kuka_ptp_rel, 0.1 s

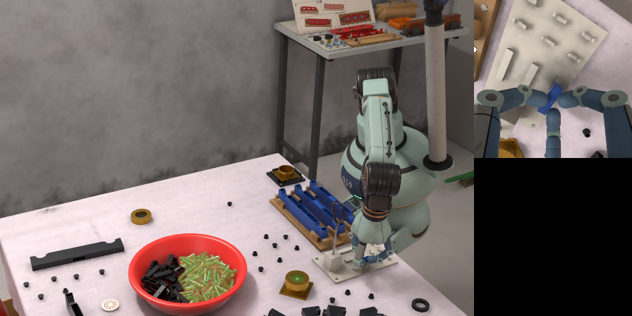R joints -53 49 54 -14 75 -31, 394 494 31, -1 -11 -99, 4 99 -11, 14, tips 0 -16 133, 12 8 132, -13 8 132. Torso joints 85. Base. Camera 1342 1534 1068, -43 -76 -48, -87 48 1

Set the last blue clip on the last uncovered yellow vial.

PTP_REL {A1 -0.19, A2 -2.65, A3 4.16, A4 -0.06, A5 -2.05, A6 2.56}
GRIP(11.5)
